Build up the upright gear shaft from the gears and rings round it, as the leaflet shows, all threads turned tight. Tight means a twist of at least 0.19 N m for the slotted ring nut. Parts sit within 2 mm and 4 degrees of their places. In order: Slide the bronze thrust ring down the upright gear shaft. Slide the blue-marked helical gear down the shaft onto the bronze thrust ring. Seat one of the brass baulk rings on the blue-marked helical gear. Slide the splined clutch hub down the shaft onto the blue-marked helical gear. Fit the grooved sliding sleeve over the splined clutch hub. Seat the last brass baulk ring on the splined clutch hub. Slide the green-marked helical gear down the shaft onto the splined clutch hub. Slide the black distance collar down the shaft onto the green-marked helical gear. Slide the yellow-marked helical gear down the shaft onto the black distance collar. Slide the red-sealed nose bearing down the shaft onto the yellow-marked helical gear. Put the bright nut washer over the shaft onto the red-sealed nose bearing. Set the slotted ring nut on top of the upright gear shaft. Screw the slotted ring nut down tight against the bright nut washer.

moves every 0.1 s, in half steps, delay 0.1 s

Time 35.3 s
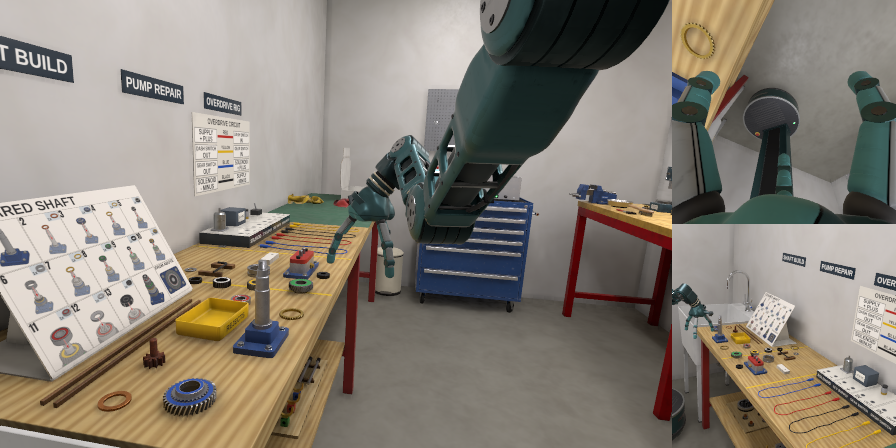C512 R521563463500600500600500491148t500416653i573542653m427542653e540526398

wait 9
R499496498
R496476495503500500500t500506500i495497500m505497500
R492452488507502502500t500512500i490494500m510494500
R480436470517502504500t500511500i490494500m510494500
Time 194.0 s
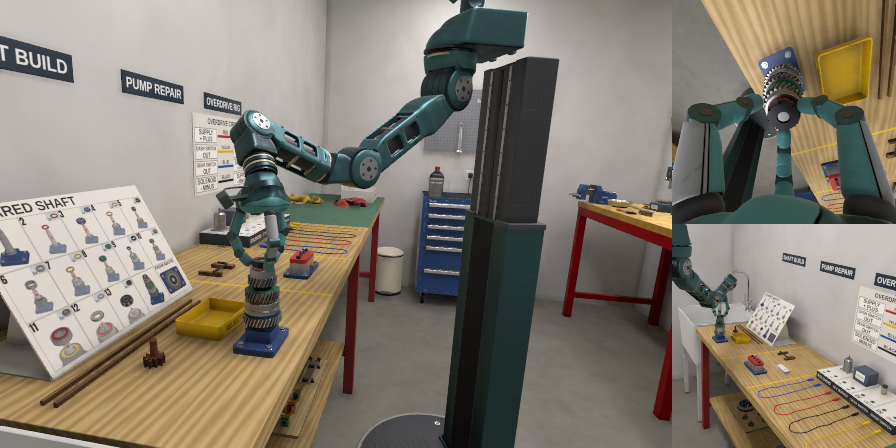C512 R468555429500600500454499589044t500464652i523513653m474515652e512514481

R502500499500550500500t500521493i476486486m526485487
R503500497500572500500t500524490i470483480m531482481
R505498496498582501500m530483481
R503498495498580501500i472484481
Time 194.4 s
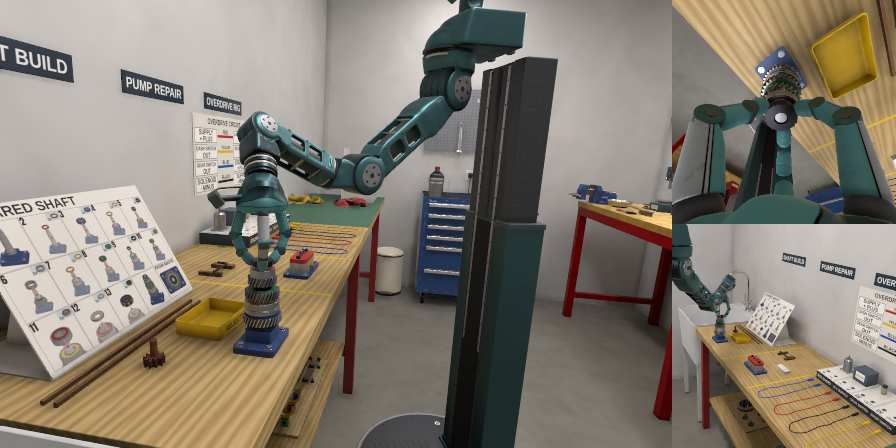C512 R467556430500600501490499600033t500472650i519511651m479512651e517521483

R503498495498568501500
R502498493498542501500
hold
R498498491
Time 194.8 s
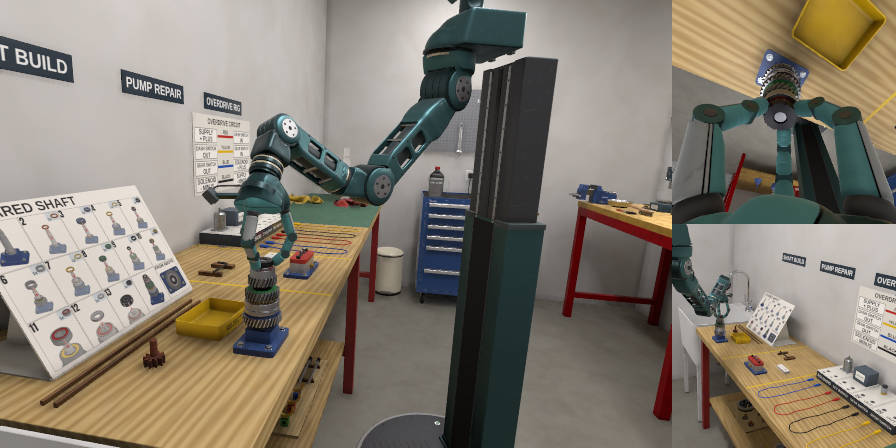C512 R468556430500600501527499596033t500471650i519511651m480512651e521524483

hold
Rt500516494i478488488m522488488
Rt500506498i492496497m508496497
Rt500499500i501500500m499500500
R498498491t500499500
R499498493500504500500t500498500i501501500m499500500
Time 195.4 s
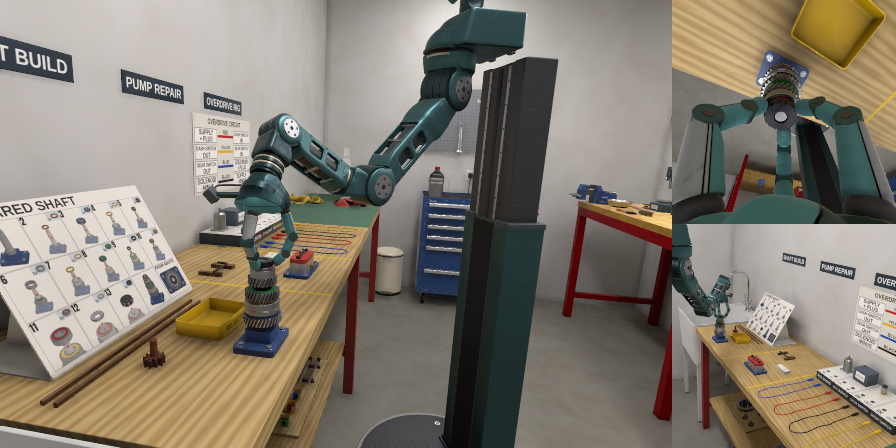C512 R468555430500600500528500596036t500470651i521512651m478513652e521524483

Rt500497500i500500499m500500499
Rt500493501i505503500m495503500
Rt500487501i515509500m486508500
Rt500485501i520512500m482511500
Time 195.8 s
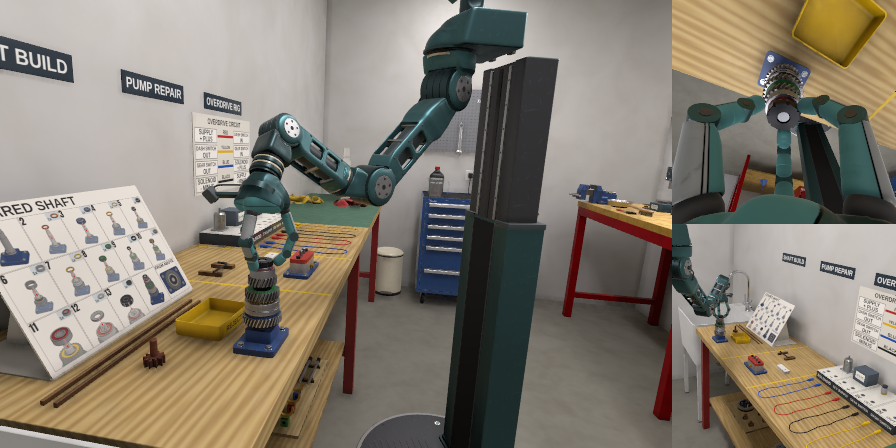C512 R468555429500600500529500596050t500463651i527516652m472516652e521524483

Rt500490501i514508501m487507501
Rt500497500i506503500m494503500
Rt500501500
R500498500t500501500
R501484502
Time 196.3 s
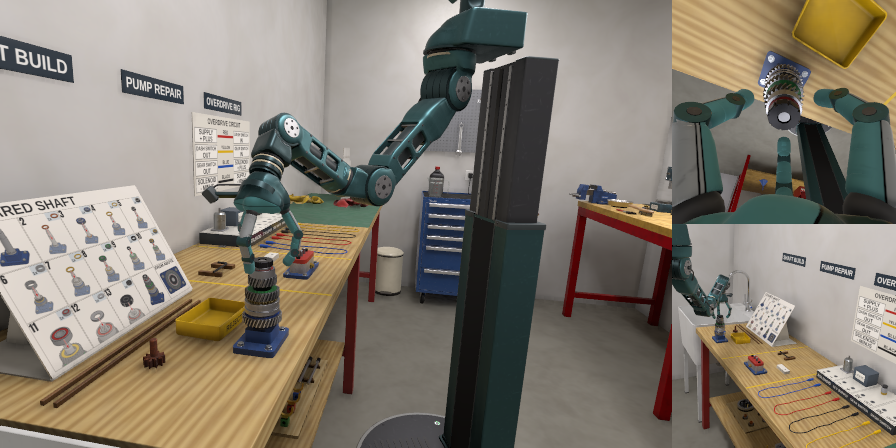C512 R468555429500600500529500596076t500454652i540523652m460523652e521524483

R504466505497500503500
R513450512491500508500
R525440523486500515500
R536440532481500521500
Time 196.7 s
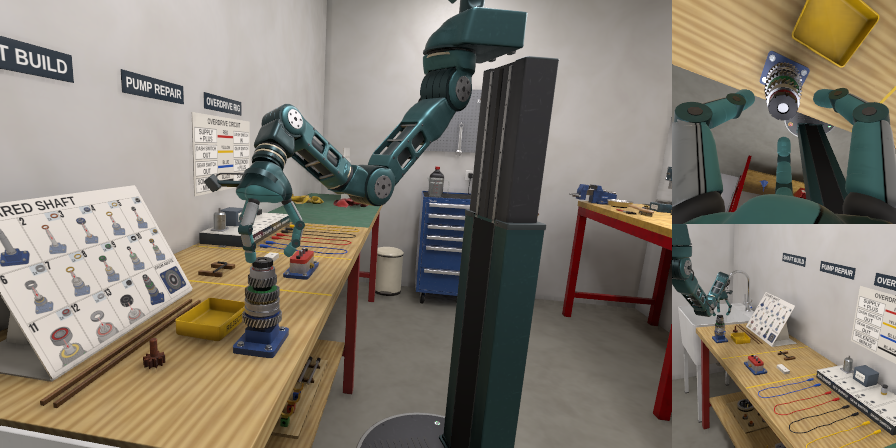C512 R469549430497600497529503596075t500454652i540523652m460523652e521524483

R541442538478500524500
R545448540478500524500
R545454540481500521500
R540470537489500515500
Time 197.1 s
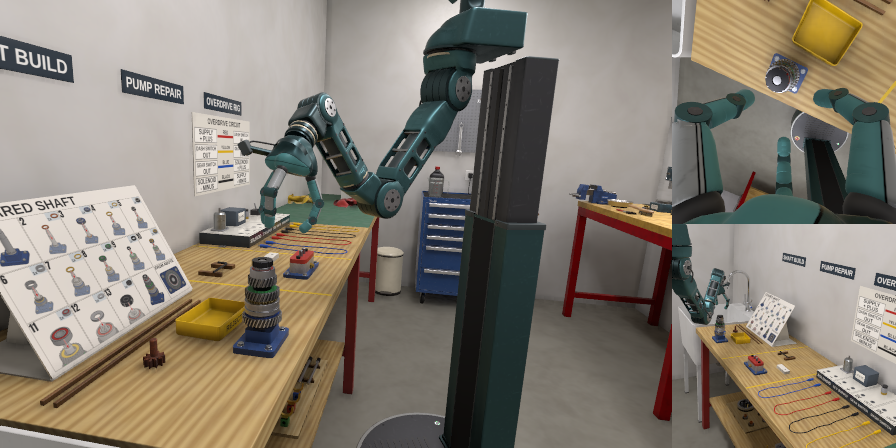C512 R476537437481597483527522594075t500454652i540523652m460523652e528533490

R529486528494500508500
R516498513
R505502503
hold
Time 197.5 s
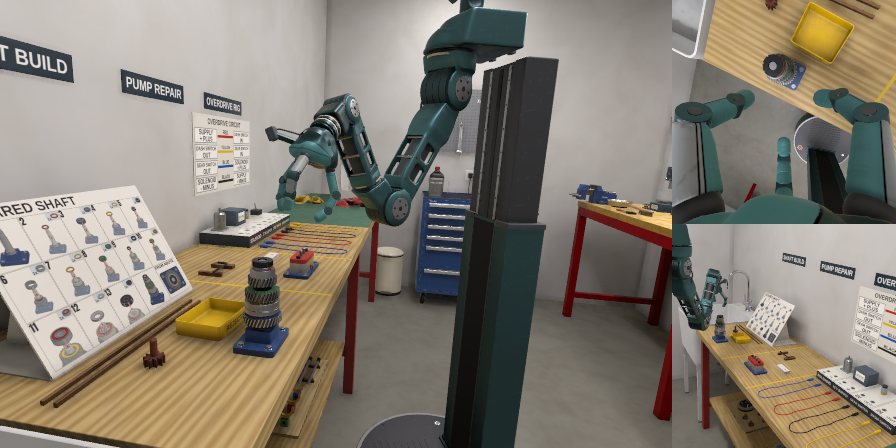C512 R482533443473593476525530592075t500454652i540523652m460523652e534538495

hold
hold
hold
hold
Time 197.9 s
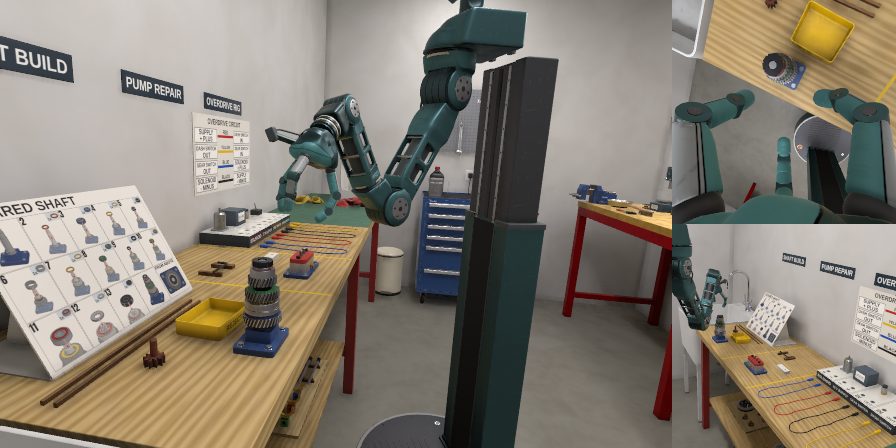C512 R482533443474594477525530592075t500454652i540523652m460523652e533537495

hold
hold
hold
hold
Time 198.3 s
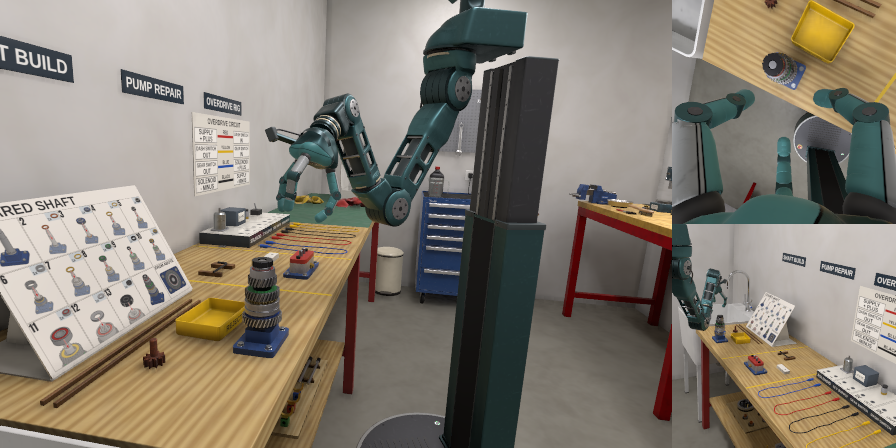C512 R482533443474594477525530592075t500454652i540523652m460523652e533537495

hold
hold
hold
hold
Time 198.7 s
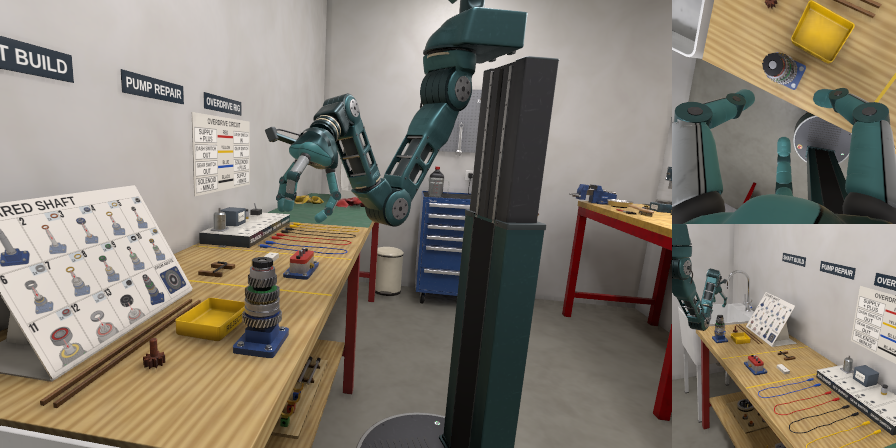C512 R482533443474594477525530592075t500454652i540523652m460523652e533537495

done
